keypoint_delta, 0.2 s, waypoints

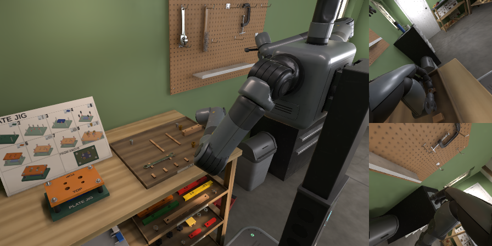R 484 355 1393, 30 93 21, 27 -29 92, 96, tips 17 -13 122, 29 106 123, 6 107 125, -18 107 121. L 183 675 991, 0 100 1, -70 0 -71, 2, tips 17 -33 108, 25 -59 110, 6 -44 75, -13 -40 67. Base. Camera 687, 1 49 87, 100 -1 0

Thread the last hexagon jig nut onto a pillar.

R499500500501499500502499500t500500500i500500500m500500500r500500500 L500500501503500502497500496t500500500i500503498m500500499r500500498 B500500500
